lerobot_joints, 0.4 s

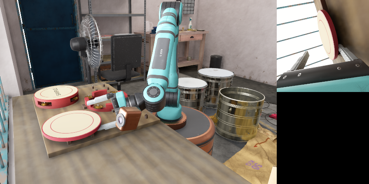R joints -46 16 111 -92 64 35, 738 406 85, 90 -36 -24, -23 9 -97, 98. Camera 931 1053 424, -47 -81 -35, -87 50 0
{"j1.pos": -45.6, "j2.pos": 16.4, "j3.pos": 110.5, "j4.pos": -92.1, "j5.pos": 63.5, "j6.pos": 34.8, "grip.pos": 89}

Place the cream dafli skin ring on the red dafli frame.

{"j1.pos": -45.6, "j2.pos": 16.4, "j3.pos": 110.5, "j4.pos": -92.1, "j5.pos": 63.5, "j6.pos": 34.8, "grip.pos": 60}
